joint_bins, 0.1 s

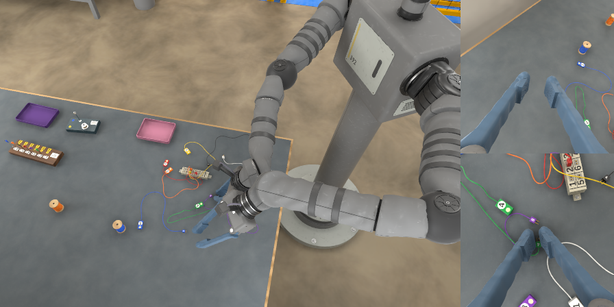R joints 74 -23 -94 37 81 -100 -50, 632 140 17, 40 -26 -88, -55 -84 0, 7. L joints 101 52 -113 97 -147 52 55, 731 318 188, 77 0 -64, 0 -100 0, 24. Camera 730 610 1016, -16 -52 -84, -95 31 -2

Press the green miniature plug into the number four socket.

128 128 128 128 128 128 128 15 128 128 128 128 128 128 128 50
